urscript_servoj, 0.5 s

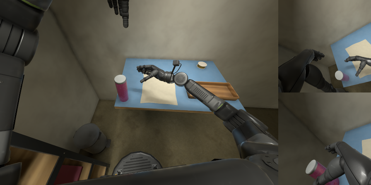R joints 38 43 -45 98 104 -24 35, 522 -72 223, -5 98 -19, 100 5 0, 96, tips 15 -12 123, 21 106 124, 4 106 125, -13 107 122, -28 104 102. L joints 109 6 -57 80 64 -115 62, 468 -13 514, 0 0 -100, -100 0 0, 96, tips 15 12 123, 21 -106 124, 4 -106 125, -13 -107 122, -28 -104 102. Torso joints 348. Base. Head -7 50. Camera 73 -11 614, 62 -7 -78, -12 -99 0
servoj([0.6597, 0.7569, -0.7768, 1.7063, 1.8075, -0.4218, 0.6050]) # right
rq_move(0) # right
set_thumb([0.015, -0.012, 0.123]) # right
set_index([0.021, 0.106, 0.124]) # right
set_middle([0.004, 0.106, 0.125]) # right
set_ring([-0.013, 0.107, 0.122]) # right
set_little([-0.028, 0.104, 0.102]) # right
servoj([1.9110, 0.1067, -0.9943, 1.3927, 1.1202, -2.0116, 1.0895]) # left
rq_move(0) # left
set_thumb([0.015, 0.012, 0.123]) # left
set_index([0.021, -0.106, 0.124]) # left
set_middle([0.004, -0.106, 0.125]) # left
set_ring([-0.013, -0.107, 0.122]) # left
set_little([-0.028, -0.104, 0.102]) # left
set_torso([0.348])
set_base([0.000, 0.000, 0.0000])
set_head([-0.1194, 0.8813])

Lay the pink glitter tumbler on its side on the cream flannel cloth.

servoj([0.6143, 0.6825, -0.7423, 1.6558, 1.8577, -0.4180, 0.5102]) # right
servoj([1.9112, 0.1053, -0.9948, 1.3919, 1.1199, -2.0113, 1.0899]) # left
set_head([-0.1204, 0.8796])
